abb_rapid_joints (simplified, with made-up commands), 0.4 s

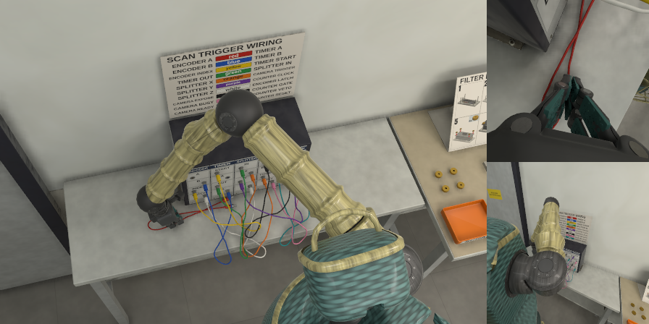R joints 112 -5 27 96 -56 -44 -5, 680 2 23, -8 -24 -97, -95 32 0, 2. Torso joints 786. Base. Camera 11 340 1729, 36 -34 -87, -65 -76 3
MoveAbsJ [112.5,-4.5,27.5,95.5,-55.7,-44.4,-4.9], v10, fine, tool0;
g_MoveTo 2.4;
Set_torso [786.3];
Set_base [0.0,0.0,0.0];

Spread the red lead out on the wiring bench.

MoveAbsJ [112.8,-5.1,28.6,94.0,-54.3,-46.0,-5.6], v50, fine, tool0;
g_MoveTo 0.0;
